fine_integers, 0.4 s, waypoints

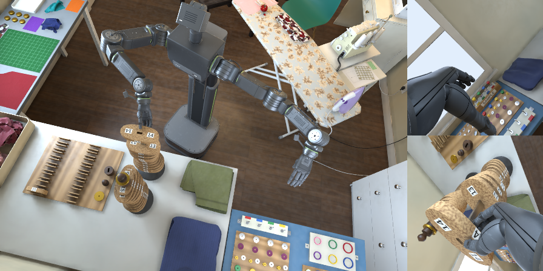R 605 67 502, 82 57 7, 6 4 -100, 17, tips 13 22 104, 18 51 106, 4 52 105, -11 52 103, -23 47 91. L 400 756 491, 30 3 -95, -95 -9 -30, 81, tips 13 10 103, 18 -89 104, 3 -90 105, -11 -90 102, -24 -88 86. Base. Camera 933 514 1569, -39 -16 -90, -53 84 8
60476,6678,50216,-13750,7123,-7659,1709,1279,2208,10449,1827,5114,10577,371,5239,10505,-1099,5193,10308,-2261,4696,9121,39985,75595,49059,-21405,19571,-3044,8060,1265,1035,10330,1774,-8904,10425,333,-8954,10524,-1054,-9010,10210,-2367,-8788,8574,0,0,0

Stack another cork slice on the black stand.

60441,6695,47369,-13751,7112,-7664,212,1439,4411,9707,1688,3496,9902,387,4881,10362,-1115,4968,10207,-2331,4669,9181,39980,75606,49050,-21405,19573,-3035,8060,1265,1034,10330,1774,-8904,10425,333,-8954,10524,-1054,-9010,10210,-2367,-8788,8574,7,-19,0
